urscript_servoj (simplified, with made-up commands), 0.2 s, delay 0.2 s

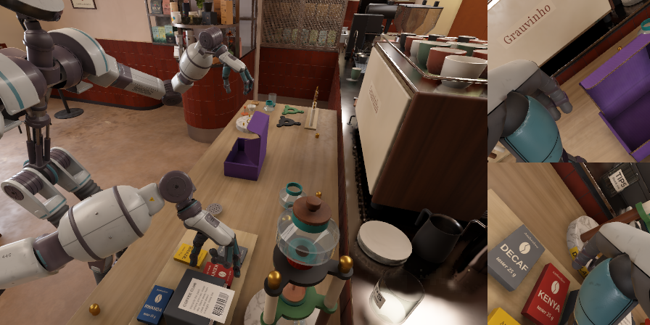R joints 60 52 -42 108 23 -86 39, 733 -378 62, -4 -33 -94, 99 -13 1, 73, tips 21 -6 153, 22 122 154, 9 54 93. L joints 57 48 -3 116 57 -96 10, 684 380 304, 9 -1 -100, -96 27 -9, 68, tips 22 -14 153, 30 -102 154, 6 -102 155. Torso joints 483. Base. Camera 853 -775 693, -9 82 -57, 99 12 1
right: servoj([1.0478, 0.9001, -0.7416, 1.8879, 0.4000, -1.5067, 0.6836])
right: rq_move(98)
right: set_thumb([0.021, -0.006, 0.153])
right: set_index([0.022, 0.122, 0.154])
right: set_middle([0.009, 0.054, 0.093])
left: servoj([0.9993, 0.8338, -0.0491, 2.0222, 0.9876, -1.6675, 0.1681])
left: rq_move(109)
left: set_thumb([0.022, -0.014, 0.153])
left: set_index([0.030, -0.102, 0.154])
left: set_middle([0.006, -0.102, 0.155])
set_torso([0.483])
set_base([0.000, 0.000, 0.0000])

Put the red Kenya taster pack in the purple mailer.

right: servoj([1.0257, 0.8975, -0.7671, 1.8659, 0.3716, -1.4622, 0.7082])
left: servoj([1.0023, 0.8343, -0.0489, 2.0225, 0.9886, -1.6688, 0.1685])
left: rq_move(108)
left: set_middle([0.006, -0.102, 0.154])
set_base([0.000, 0.000, -0.0001])
